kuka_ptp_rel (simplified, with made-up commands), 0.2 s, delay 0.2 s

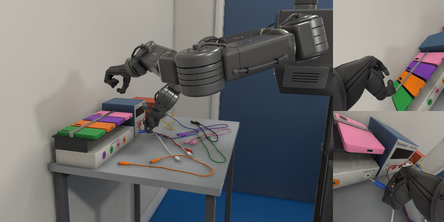R joints 82 14 -122 78 47 -74 145, 597 -116 851, 22 8 -97, 55 -83 6, 0, tips 15 30 90, 16 44 92, 5 37 55, -9 35 49, -18 35 45. L joints 72 48 -77 106 31 -48 56, 624 127 1068, 40 -14 -91, -86 29 -42, 6, tips 14 -26 90, 15 -52 91, 5 -36 62, -8 -34 56, -18 -33 50. Torso joints 784. Base. Camera 176 1079 1255, 26 -93 -24, -96 -27 1

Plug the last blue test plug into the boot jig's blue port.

R: PTP_REL {A1 5.27, A2 2.97, A3 -3.77, A4 5.53, A5 1.85, A6 1.26, A7 -11.24}
R: SET_thumb({thumb_x -0.1, thumb_y 1.6, thumb_z 0.1})
R: SET_ring({ring_x 0.0, ring_y -0.2, ring_z -1.5})
L: PTP_REL {A1 0.12, A2 0.01, A3 0.01, A4 0.02, A5 0.16, A6 -0.07, A7 -0.07}
L: GRIP(6.4)
SET_torso({t1 -1.0})
